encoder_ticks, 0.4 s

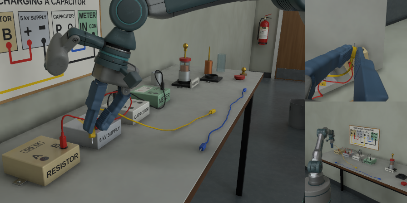R joints -53 38 66 4 56 66, 465 599 990, 15 30 -94, 23 92 33, 11. Torso joints 57. Base. Camera -41 943 1237, 66 -69 -31, -72 -69 1
1446,2479,2803,2094,2686,2798,11,57,0,0,2048

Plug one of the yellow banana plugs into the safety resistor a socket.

1412,2551,2673,1927,2703,2748,0,57,0,0,2048
